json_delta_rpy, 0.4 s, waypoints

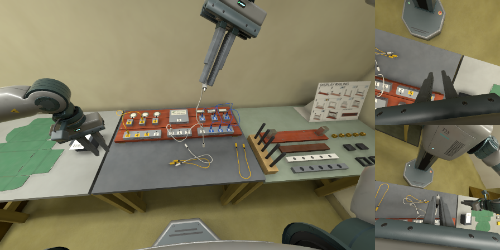R 438 -80 527, -34 36 -87, 2 93 38, 10. L 435 321 242, 0 0 -100, -42 91 0, 26. Base. Camera 135 -5 682, 68 -5 -73, -8 -100 0

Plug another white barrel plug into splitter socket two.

{"right": {"position": {"x": 0.0, "y": -0.1, "z": 0.1}, "grip": 0.00}, "left": {"position": {"x": -0.2, "y": 0.0, "z": 0.1}}, "base": {"forward": 0.0, "left": -0.1, "turn_left": 0.0}}
